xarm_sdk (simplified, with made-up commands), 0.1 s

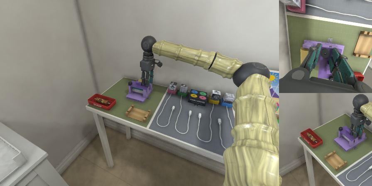R 741 -381 115, 0 0 -100, -51 86 0, 35. Base. Head -25 34. Camera 131 -38 496, 75 -35 -56, -42 -91 0
arm.set_servo_cartesian([741.1, -380.6, 115.2, 179.8, 0.0, -149.2])
arm.set_gripper_position(263)
base.move(0.0, 0.0, 0.0)
head.move(-25.1, 34.0)

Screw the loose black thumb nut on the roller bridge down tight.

arm.set_servo_cartesian([741.4, -381.0, 112.7, 179.8, 0.1, -149.4])
head.move(-25.0, 34.0)
